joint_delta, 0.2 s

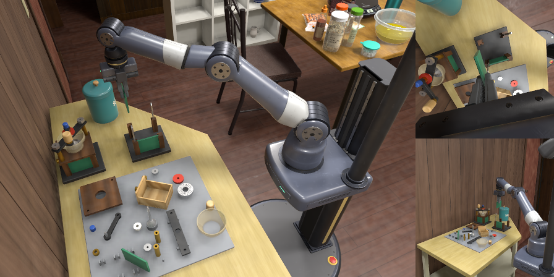R joints 27 60 13 0 106 61, 627 -291 284, 2 -1 -100, -100 -4 -2, 4. Torso joints 590. Base. Camera 645 656 977, -22 -67 -71, -95 33 -1

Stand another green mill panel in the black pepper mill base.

R507513573501420483496 B500500500
